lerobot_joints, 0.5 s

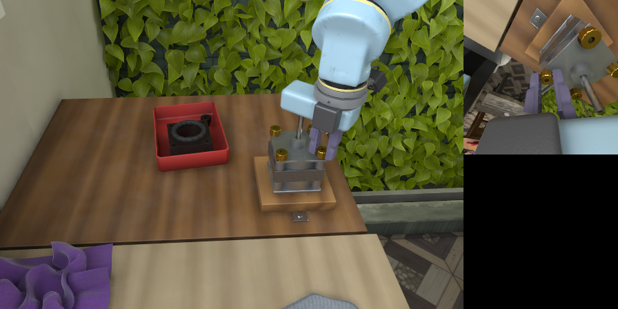R joints 40 28 13 116 -21 43 -83, 446 -224 107, 0 0 -100, 77 -63 0, 15. Torso joints 461. Camera 618 214 463, -5 -77 -63, -100 6 1
{"j1.pos": 40.0, "j2.pos": 27.9, "j3.pos": 12.6, "j4.pos": 115.7, "j5.pos": -20.6, "j6.pos": 43.4, "j7.pos": -83.3, "grip.pos": 22, "t1.pos": 460.9}

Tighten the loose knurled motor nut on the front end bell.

{"j1.pos": 25.6, "j2.pos": 28.1, "j3.pos": -5.1, "j4.pos": 114.4, "j5.pos": -6.7, "j6.pos": 44.0, "j7.pos": -28.6, "grip.pos": 0, "t1.pos": 460.9}
